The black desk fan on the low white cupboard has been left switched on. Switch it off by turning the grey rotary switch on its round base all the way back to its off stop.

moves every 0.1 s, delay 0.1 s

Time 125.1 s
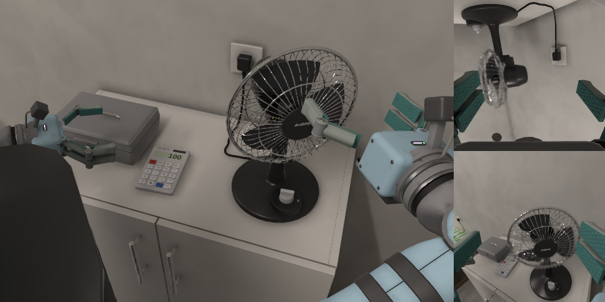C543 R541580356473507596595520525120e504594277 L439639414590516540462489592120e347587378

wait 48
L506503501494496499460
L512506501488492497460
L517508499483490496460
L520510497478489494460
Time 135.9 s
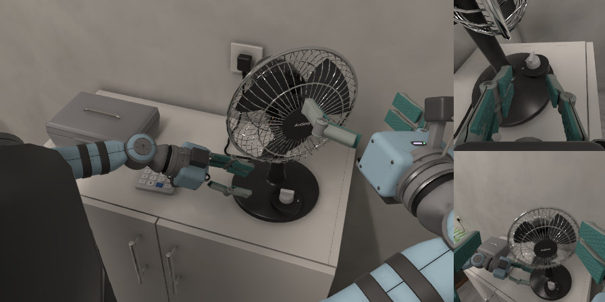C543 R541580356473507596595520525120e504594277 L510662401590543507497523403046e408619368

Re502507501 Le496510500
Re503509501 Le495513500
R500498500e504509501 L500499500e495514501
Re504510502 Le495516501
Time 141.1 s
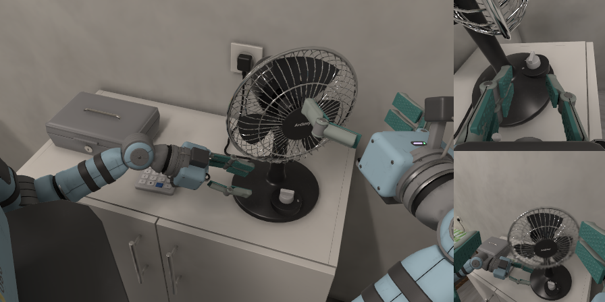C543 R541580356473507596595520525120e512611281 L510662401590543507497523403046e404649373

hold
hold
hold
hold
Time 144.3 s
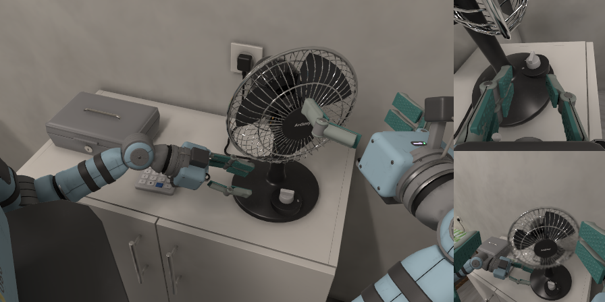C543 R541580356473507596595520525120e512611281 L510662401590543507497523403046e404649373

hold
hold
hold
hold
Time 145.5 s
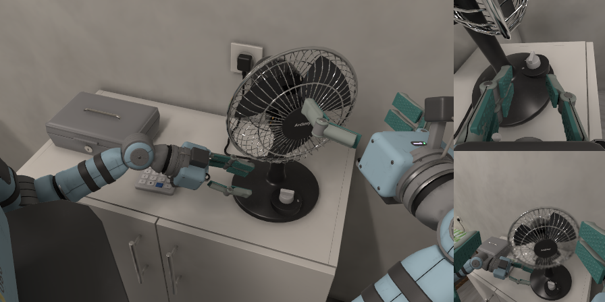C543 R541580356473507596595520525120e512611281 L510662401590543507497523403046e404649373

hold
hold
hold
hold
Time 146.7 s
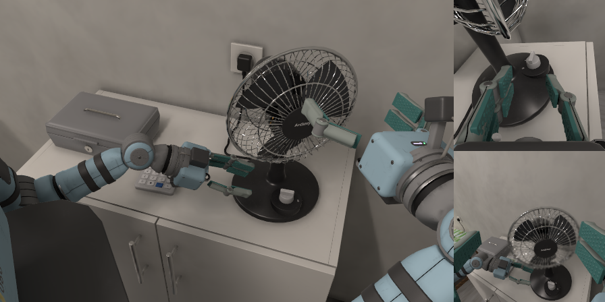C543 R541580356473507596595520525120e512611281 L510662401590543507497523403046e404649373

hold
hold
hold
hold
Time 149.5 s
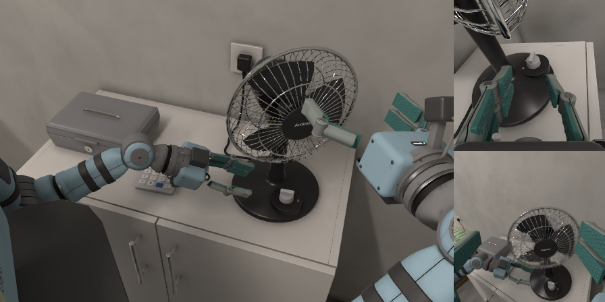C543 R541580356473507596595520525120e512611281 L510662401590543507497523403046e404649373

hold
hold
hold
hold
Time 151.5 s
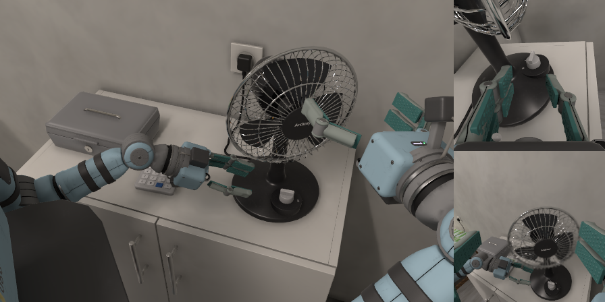C543 R541580356473507596595520525120e512611281 L510662401590543507497523403046e404649373

hold
hold
hold
hold
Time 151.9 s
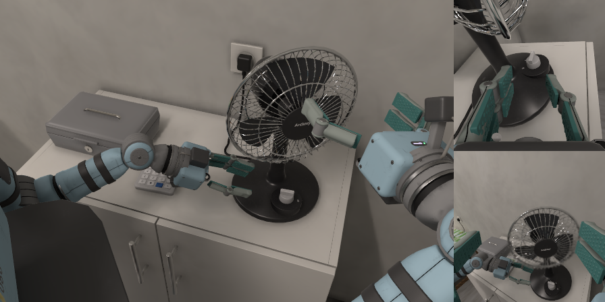C543 R541580356473507596595520525120e512611281 L510662401590543507497523403046e404649373

hold
hold
hold
hold
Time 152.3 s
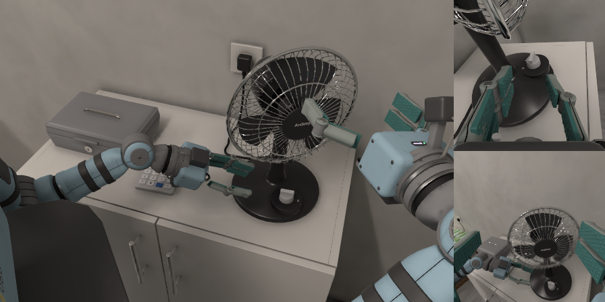C543 R541580356473507596595520525120e512611281 L510662401590543507497523403046e404649373

hold
hold
hold
hold
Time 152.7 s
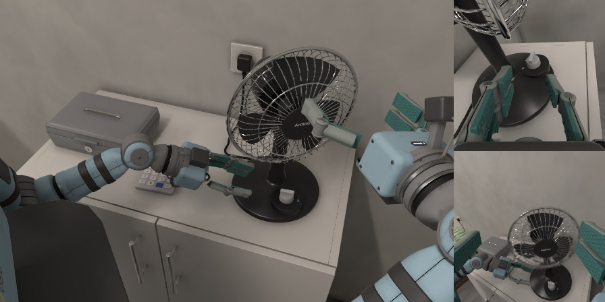C543 R541580356473507596595520525120e512611281 L510662401590543507497523403046e404649373

hold
hold
hold
hold
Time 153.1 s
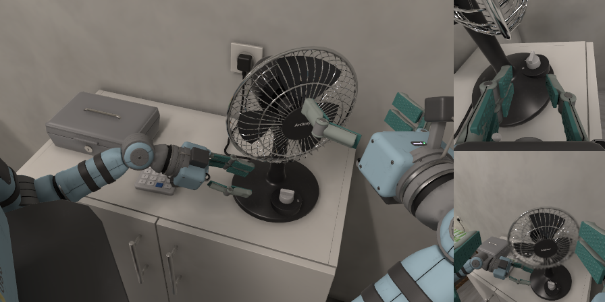C543 R541580356473507596595520525120e512611281 L510662401590543507497523403046e404649373

hold
hold
hold
hold
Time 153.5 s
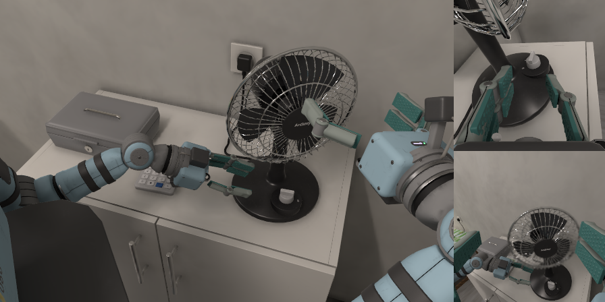C543 R541580356473507596595520525120e512611281 L510662401590543507497523403046e404649373

hold
hold
hold
hold
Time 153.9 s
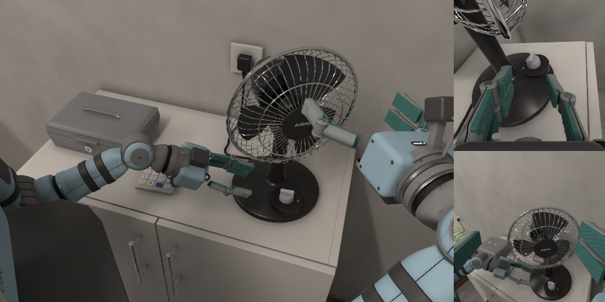C543 R541580356473507596595520525120e512611281 L510662401590543507497523403046e404649373

hold
L510505499500501498494
L521511499499502496500
L529514499499504495500
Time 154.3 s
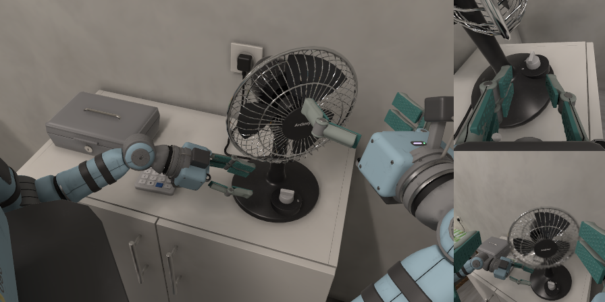C543 R541580356473507596595520525120e512611281 L513664401591541506496523403046e408649371

L532515499500506494500
L530512500500507495500
L527509500499508497500
L522506500499508498500
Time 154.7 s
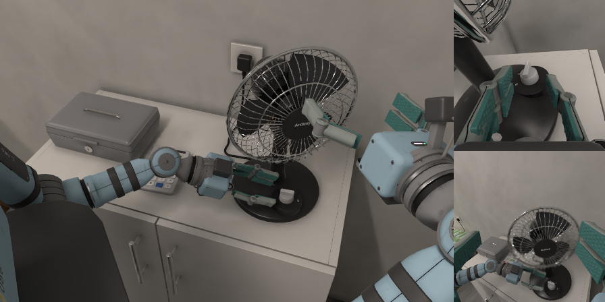C543 R541580356473507596595520525120e512611281 L525669400594534498490523403044e418647373

L516503501500506499500
L510501501500504500500
L505500500500502500500
L502500500
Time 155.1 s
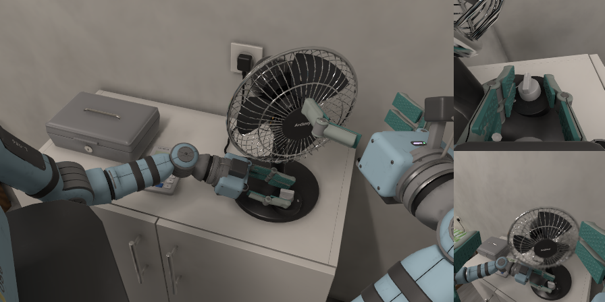C543 R541580356473507596595520525120e512611281 L533671400594531488481522404040e428643377

hold
hold
L500500500500500500487
hold
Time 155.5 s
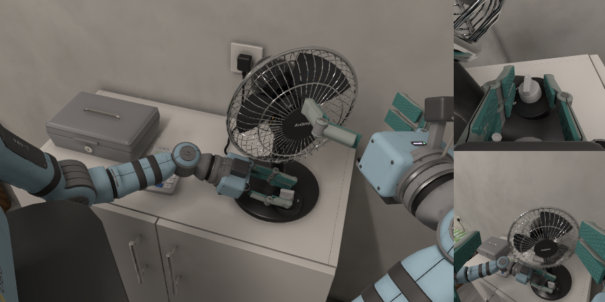C543 R541580356473507596595520525120e512611281 L533671400594531488481522404040e428643377

hold
hold
hold
L500499499500500500496
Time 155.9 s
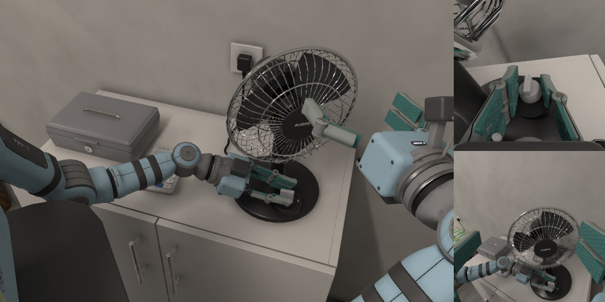C543 R541580356473507596595520525120e512611281 L533671400594531488481522404030e428643377

R500500500
hold
hold
hold
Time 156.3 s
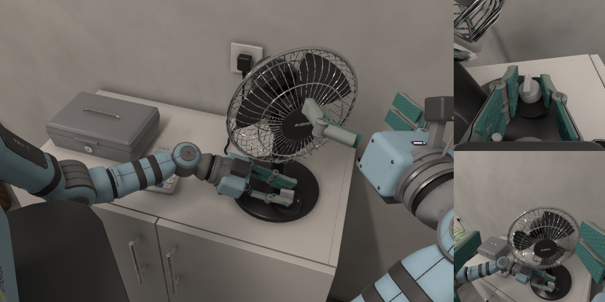C543 R541580356473507596595520525120e512611281 L533671400594531488481522404030e428643377

hold
hold
hold
hold
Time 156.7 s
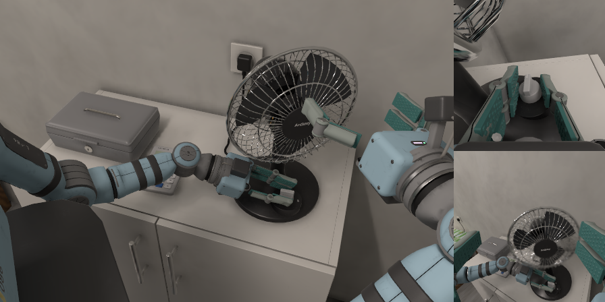C543 R541580356473507596595520525120e512611281 L533671400594531488481522404030e428643377

hold
hold
hold
hold
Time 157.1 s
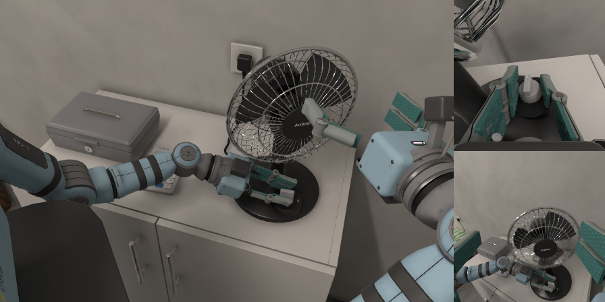C543 R541580356473507596595520525120e512611281 L533671400594531488481522404030e428643377

hold
hold
hold
hold
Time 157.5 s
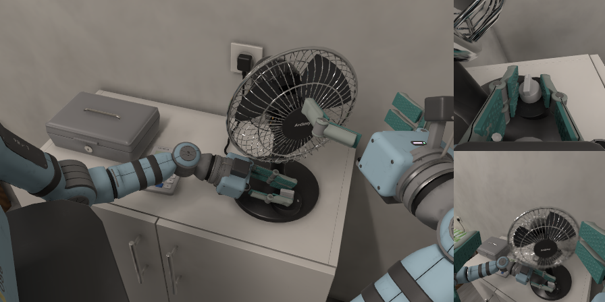C543 R541580356473507596595520525120e512611281 L533671400594531488481522404030e428643377

hold
hold
hold
hold
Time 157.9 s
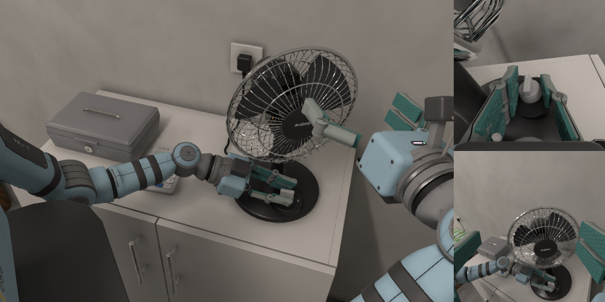C543 R541580356473507596595520525120e512611281 L533671400594531488481522404030e428643377

hold
hold
hold
hold
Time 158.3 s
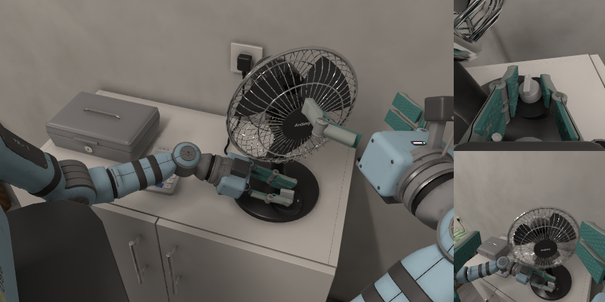C543 R541580356473507596595520525120e512611281 L533671400594531488481522404030e428643377

hold
hold
hold
hold
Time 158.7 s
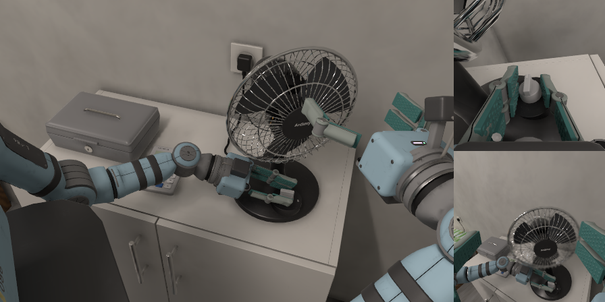C543 R541580356473507596595520525120e512611281 L533671400594531488481522404030e428643377

L500500499500495500500
L500500499500489500500
L500500498500485500500
L501500498500484500500
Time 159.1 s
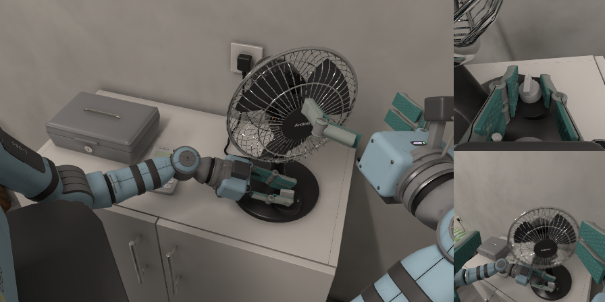C543 R541580356473507596595520525120e512611281 L533671400595532500492522403030e426645371

L501500498500484500500
L500500498500485499500
L500500498500486499500
L501500498500488500500
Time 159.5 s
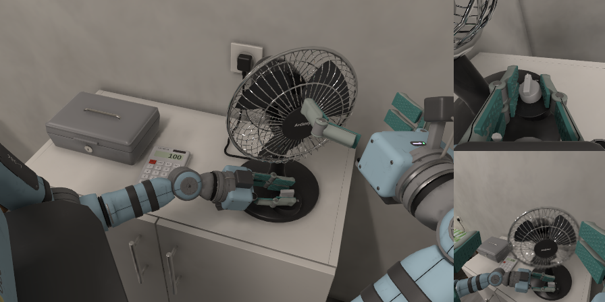C543 R541580355473507596595520525120e512611281 L534671400592532524518522404030e427647359

L501500498500489500500
L500500498500491499500
L500500498500494499500
L500500499500496500510
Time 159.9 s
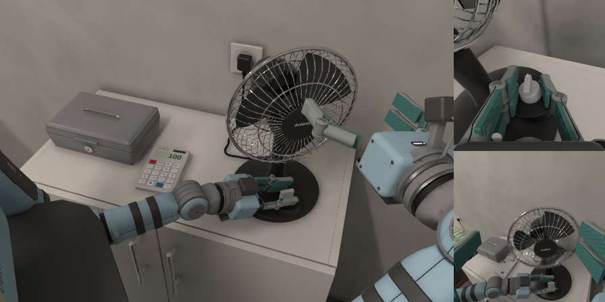C543 R541580356473507596595520525120e512611281 L534671400586532540534522409030e429647353

hold
L500500499
hold
hold
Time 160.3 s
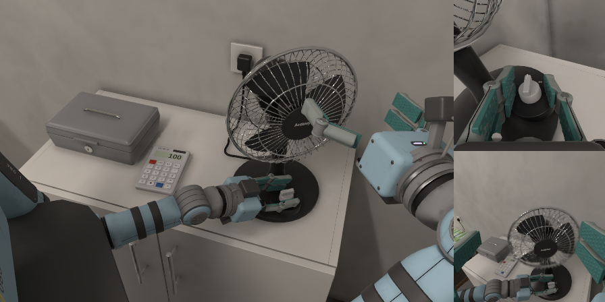C543 R541580356473507596595520525120e512611281 L534671399585532542536522409040e430646352

L500501500500503500500
L499500500500507500500
L499500501500510500500
L499500501500511500500
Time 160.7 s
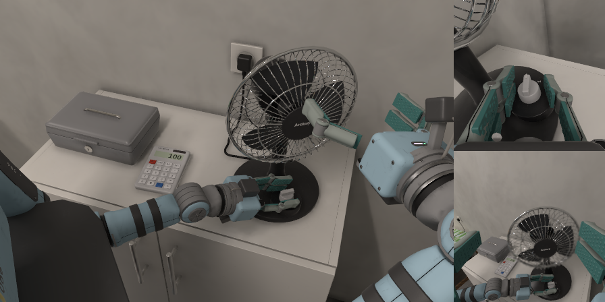C543 R541580356473507596595520525120e512611281 L534671399588532536530522407040e428647356

L500500501500512500500
L500500500500514500500
L499499500500516500500
L499499501500517500500
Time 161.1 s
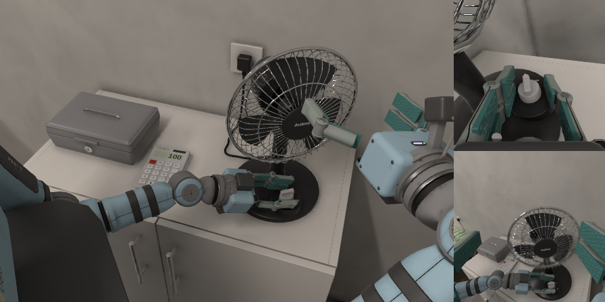C543 R541580356473507596595520525120e512611281 L534672400592532521514522404040e426647362

L500500502500517500500
L499500501500518500500
L499499501500514500500
L500499501500510499500
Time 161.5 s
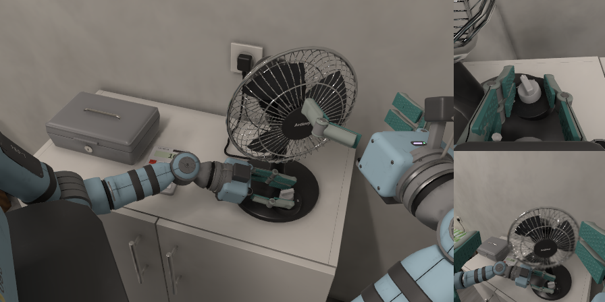C543 R541580356473507596595520525120e512611281 L533672400595532497489522403040e427645373

L500499500
hold
hold
L500500500500500501487
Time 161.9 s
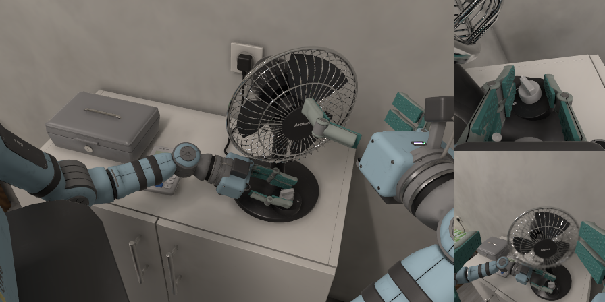C543 R541580356473507596595520525120e512611281 L533671400594531489481523404040e428643377

hold
hold
hold
hold
